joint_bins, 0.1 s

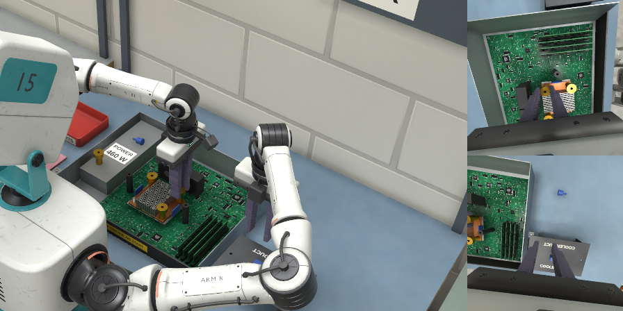R joints 123 59 -106 103 -70 99 -138, 428 -306 100, 0 0 -100, 3 -100 0, 34. L joints 112 -2 -100 71 -66 87 -15, 455 -67 55, 0 0 -100, -100 -7 0, 25. Torso joints 218. Base. Camera -529 -819 1265, 64 40 -66, 58 -81 7

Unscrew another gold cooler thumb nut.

128 128 128 128 128 128 128 68 132 127 122 128 134 124 168 0 128 128 128 128
